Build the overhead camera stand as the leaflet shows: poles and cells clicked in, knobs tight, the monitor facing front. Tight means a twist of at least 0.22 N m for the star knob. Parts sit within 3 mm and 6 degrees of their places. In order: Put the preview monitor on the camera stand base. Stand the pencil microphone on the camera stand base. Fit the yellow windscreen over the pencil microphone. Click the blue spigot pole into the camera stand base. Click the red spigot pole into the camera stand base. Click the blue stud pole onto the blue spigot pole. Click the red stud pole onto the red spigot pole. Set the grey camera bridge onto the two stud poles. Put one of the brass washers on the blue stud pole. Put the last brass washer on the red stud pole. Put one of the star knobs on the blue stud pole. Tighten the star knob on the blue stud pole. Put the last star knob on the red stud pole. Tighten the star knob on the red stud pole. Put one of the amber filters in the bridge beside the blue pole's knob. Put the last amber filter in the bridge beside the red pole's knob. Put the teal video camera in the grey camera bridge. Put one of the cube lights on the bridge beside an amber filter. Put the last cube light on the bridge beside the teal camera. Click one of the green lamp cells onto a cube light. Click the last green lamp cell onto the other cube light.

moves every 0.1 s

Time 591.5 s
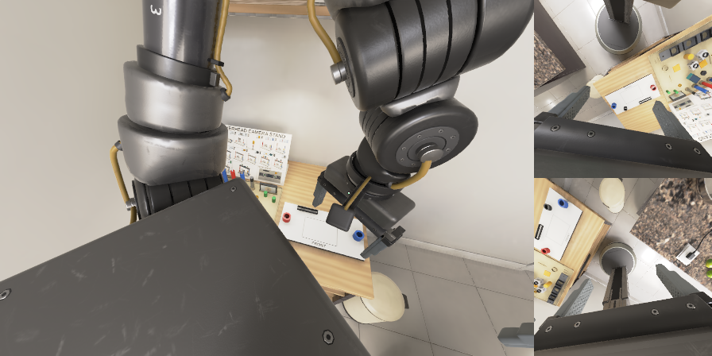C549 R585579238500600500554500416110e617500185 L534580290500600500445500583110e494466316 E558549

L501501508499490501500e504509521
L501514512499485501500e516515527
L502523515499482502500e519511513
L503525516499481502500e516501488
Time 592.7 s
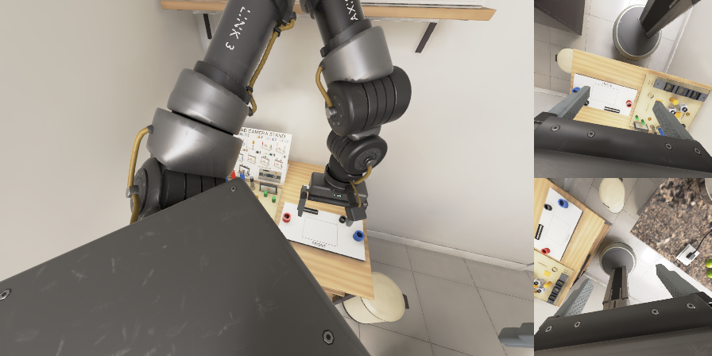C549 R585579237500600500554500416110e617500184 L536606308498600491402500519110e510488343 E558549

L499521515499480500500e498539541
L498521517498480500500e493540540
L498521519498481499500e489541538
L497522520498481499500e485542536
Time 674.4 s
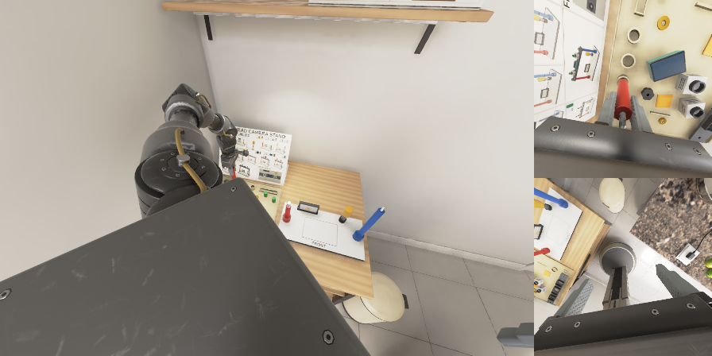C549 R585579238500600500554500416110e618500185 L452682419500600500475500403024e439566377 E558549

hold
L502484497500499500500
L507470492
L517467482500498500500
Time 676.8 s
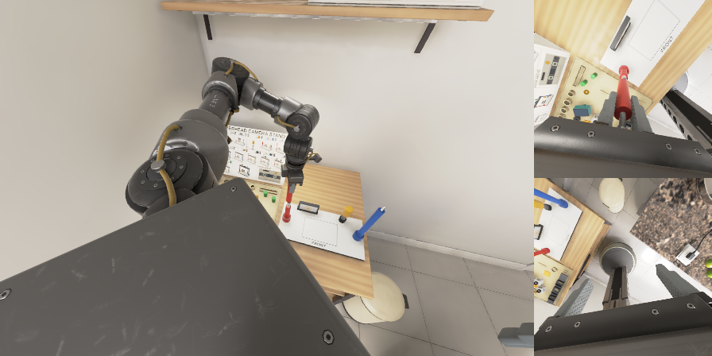C549 R585579238500600500554500416110e617500185 L524644361500600500507500400024e473551383 E558549

hold
hold
hold
hold
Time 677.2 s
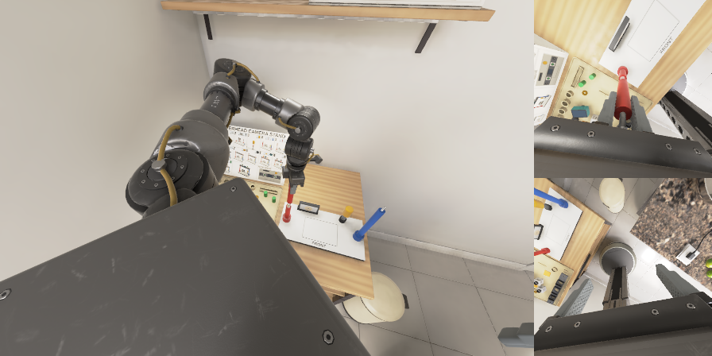C549 R585579237500600500554500416110e617500184 L525645361500600500508500400024e474552383 E558549

L500506500501500500500
L500513500501500501500
L500517500
L500516500
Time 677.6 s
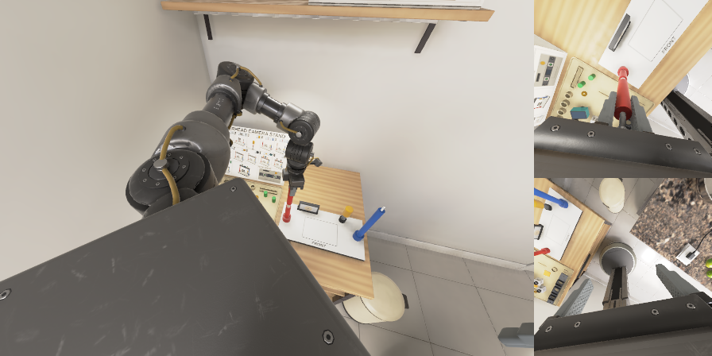C549 R585579237500600500554500416110e617500185 L525649361499600500507500400024e476554383 E558549

L499515500
L499514500
L500511500
L500509500
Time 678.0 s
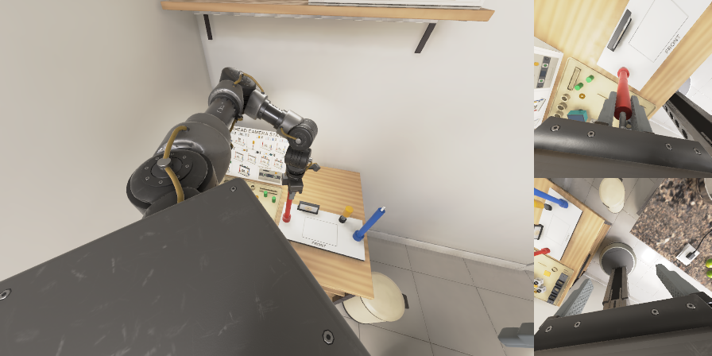C549 R585579237500600500554500416110e617500185 L524655361499600500507500400024e476557383 E558549

L500510500
L500512500
L500513501
hold
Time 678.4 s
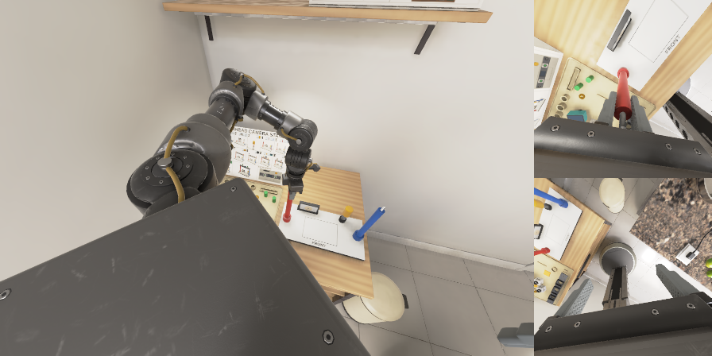C548 R585579238500600500554500416110e618500186 L525655362499600500507501400024e477558384 E558549

hold
L500508501
L500504501
L500500501
L500497500
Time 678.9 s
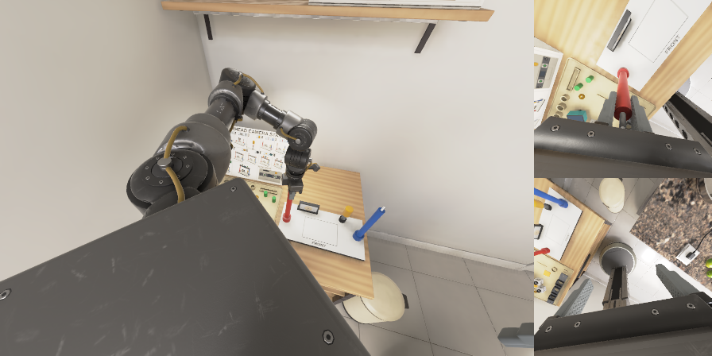C549 R585579237500600500554500416110e617500185 L524655361499600500507500400024e476558383 E558549

L500496500
hold
L500496500
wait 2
L500496500501500500515
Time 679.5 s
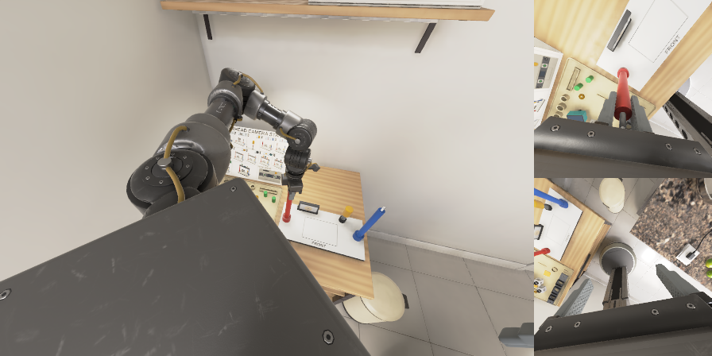C549 R585579237500600500554500416110e617499184 L524655361500600500508500400024e476558383 E558549

hold
hold
L499500500500500501500
L500493500
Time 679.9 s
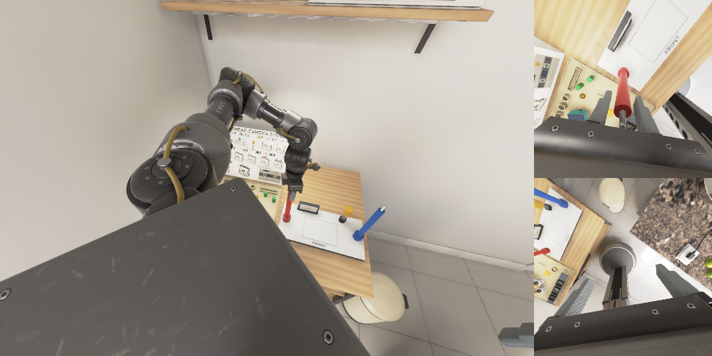C549 R585579238500600500554500416110e617500185 L524654361499600501508501400039e476557383 E558549

L501479500
L500465500e495477500
L499459499e495468500
L499461498500500500536e495470499
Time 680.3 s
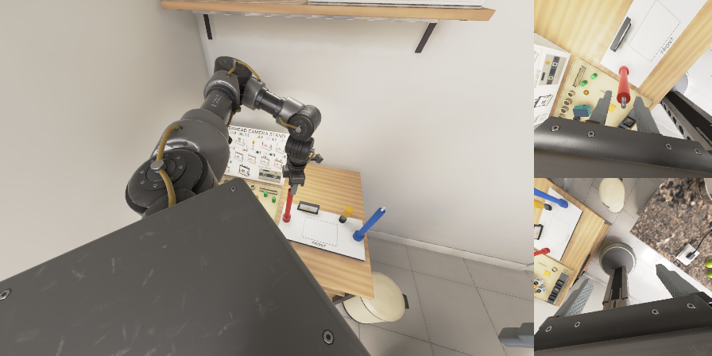C549 R585579237500600500554500416110e617499184 L524641361500600501508501400039e474549383 E558549

L498468498e496476498
L494483497500501501500e495485499
L486500493500502501500e493497500
L476517487500504500500e487511501
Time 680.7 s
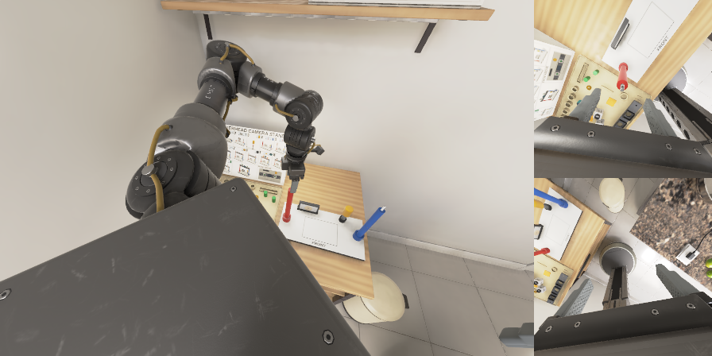C549 R585579237500600500554500416110e617499185 L522633359499600501506501400075e472542383 E558549

L468527482500505500500e484516502
L463532479499505500500
L462533478499505500500
L461534478500505500500
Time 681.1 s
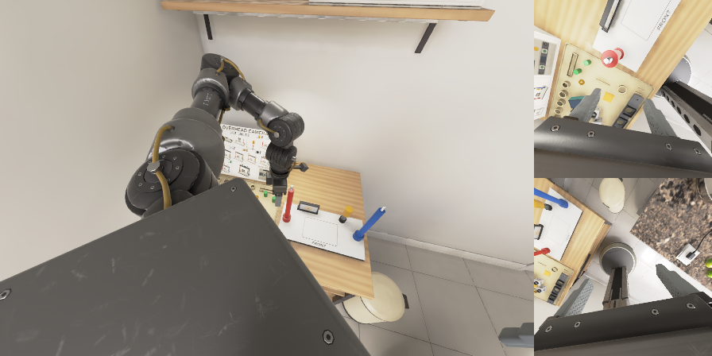C549 R585579237500600500554500416110e617500185 L508646351499600501499501400075e465550383 E558549

L461533478500505500500
L461533478500505500500
L461533479500505500500e474529496
L460533481500505499500e466528492
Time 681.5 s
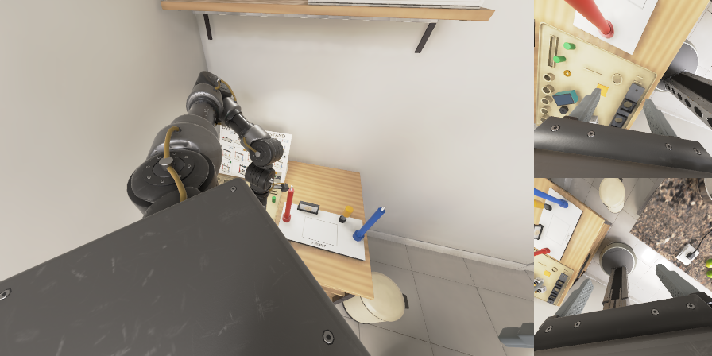C549 R585579237500600500554500416110e617499184 L492660342499600501492501400075e456561382 E558549

L458532483499505499500
L456531487499505500500
L454530490500506500500
L453528495500506499500
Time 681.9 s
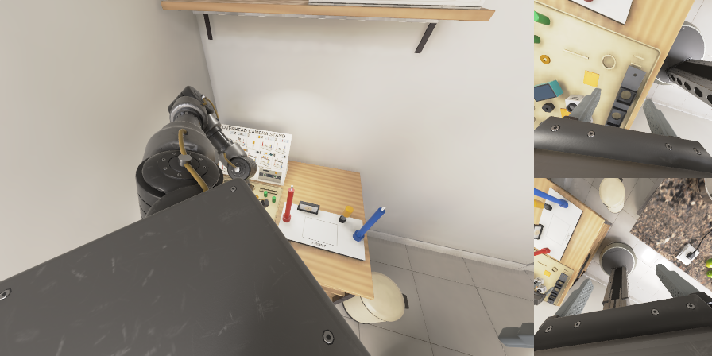C549 R585579237500600500554500416110e617500184 L474673336499600501484500401075e440569377 E558549

L451525501500505499500
L450523505499505499500
L450522508499505499500
L451521509500505499500
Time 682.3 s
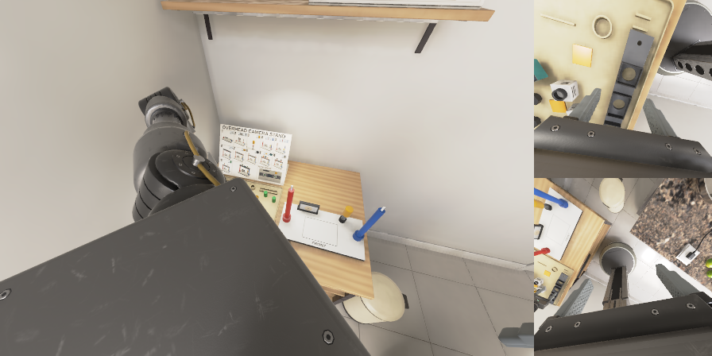C549 R585579238500600500554500416110e617500185 L454683338499600500477500403075e425565371 E558549

L455519509500505499500
L465519507500504500500e494504495
L478520504500502500500
L490516501
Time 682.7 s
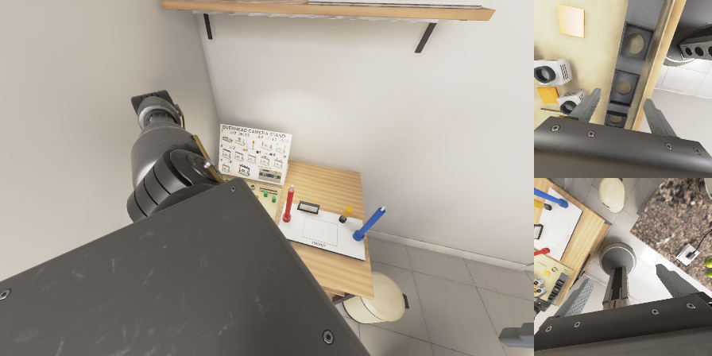C549 R585579237500600500554500416110e617499184 L439691340499600500472500404075e422566369 E558549

hold
hold
L500500499
hold
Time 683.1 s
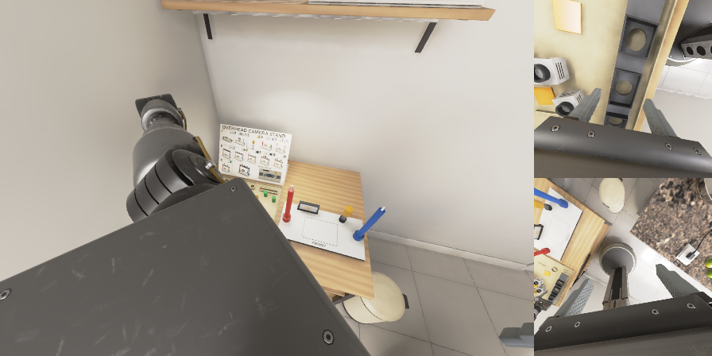C549 R585579237500600500554500416110e617499184 L438693341500600500472500404075e423568370 E558549

L500502500
L501509500500501499500
L502517499
L501520499e506519499
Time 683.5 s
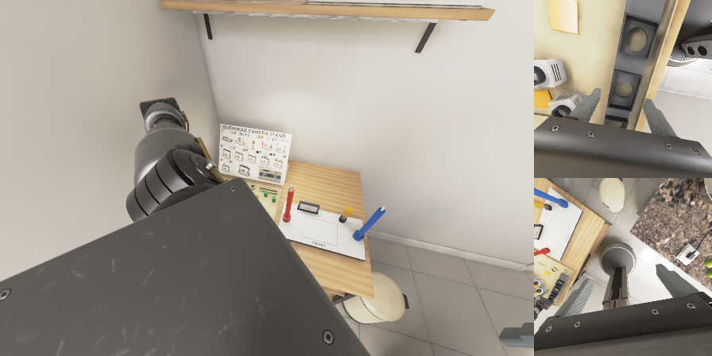C549 R585578237500600500554500416110e617499184 L438697341501600500471500404075e425571370 E558549

L500518500
L500516500
L501513499
L500508499
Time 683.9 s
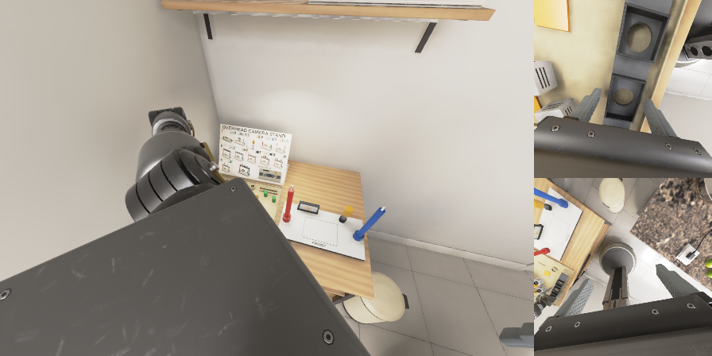C549 R585578237500600500554500416110e617499184 L438704340501600500471500404075e427578369 E558549

L500503500
hold
L500500500500500500460
L500499500500500500460
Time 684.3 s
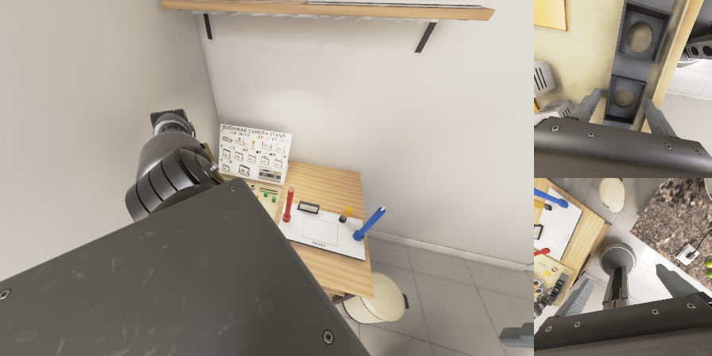C549 R585579237500600500554500416110e617499184 L438705340501600500471500404075e427578369 E558549

L500499500500500500460
L500500500500500500460
L500500500500500500490
L500500500500500500490
L500499500500500500490
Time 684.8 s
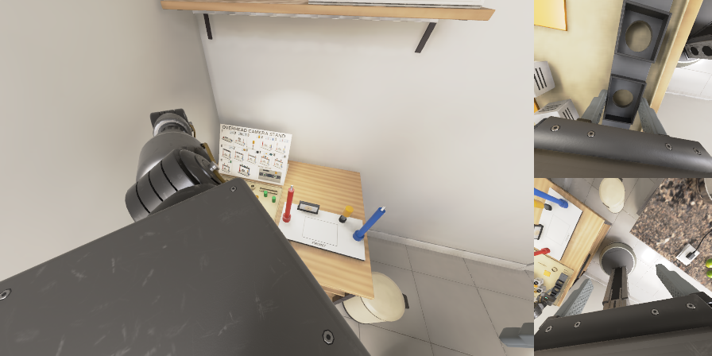C549 R585579237500600500554500416110e617499184 L438704340501600500471500404053e427578369 E558549

L500494500
L500489500
L500486500
L501487499
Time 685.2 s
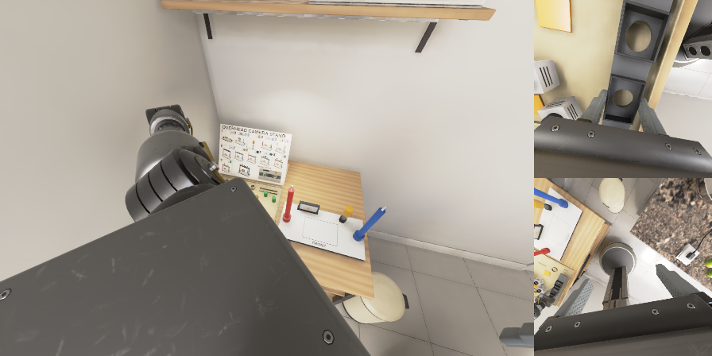C549 R585578237500600500554500416110e617499184 L438701340501600500471500404053e426575369 E558549

hold
L500496499
hold
hold
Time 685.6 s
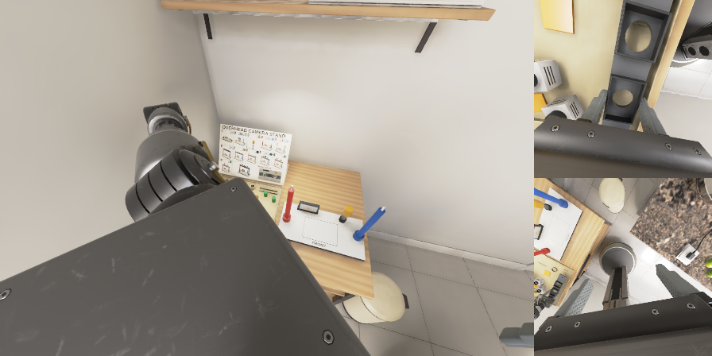C549 R585578237500600500554500416110e617499184 L438699340501600500471500404053e425574369 E558549

L500499500
L504492499
L512480497
L524471495
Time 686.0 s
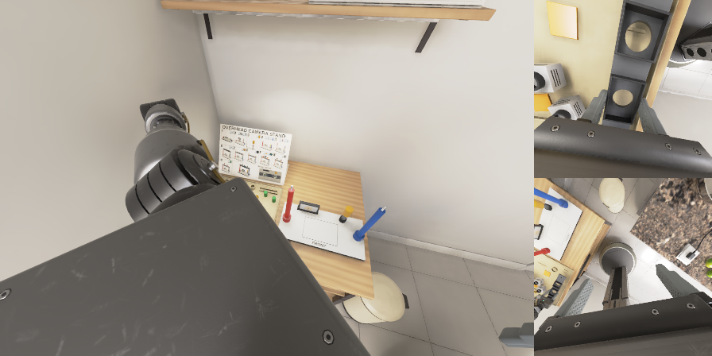C549 R585578237500600500554500416110e617499184 L442695340500600500471500404053e424571369 E558549

L536469492
L544470490
L548471489
L549470489
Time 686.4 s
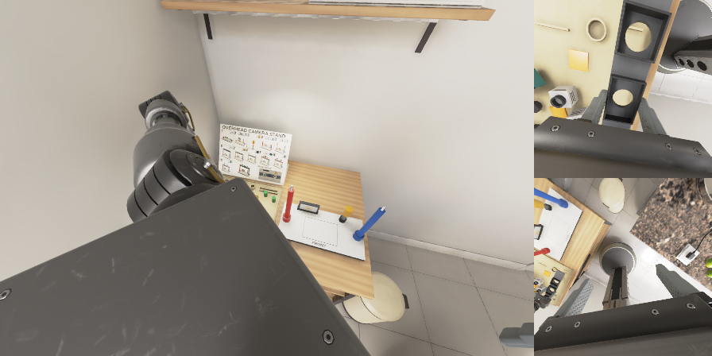C549 R585578237500600500554500416110e617499184 L459683336500600500471500404053e425568371 E558549

L548471489
L548470490
L549470491e551515517
L549470494500500500500e562511517
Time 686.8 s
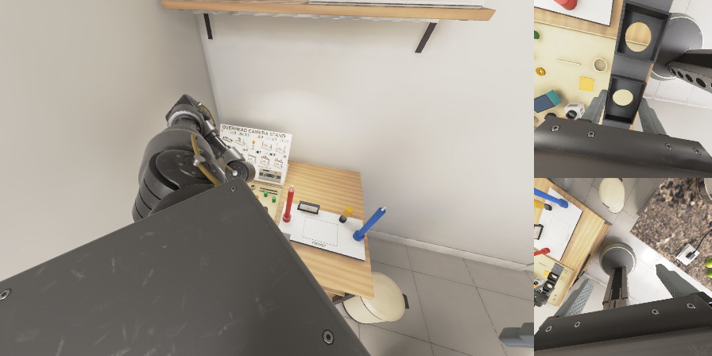C549 R585578237500600500554500416110e617499184 L479670332501600500471500404053e440573376 E558549

L550471496e568506515
L549471498e569495512
L550471499e572479510
L548471502e567464506
